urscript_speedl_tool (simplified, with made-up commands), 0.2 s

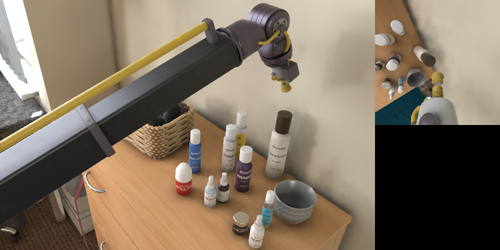R 238 387 730, 39 89 23, 75 -45 49, 40. Camera 667, 0 56 83, 100 0 0

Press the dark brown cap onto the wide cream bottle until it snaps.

speedl(in_tool([0.000, -0.040, -0.101, -0.72, -0.03, 0.00]), a=5)
rq_move(0)
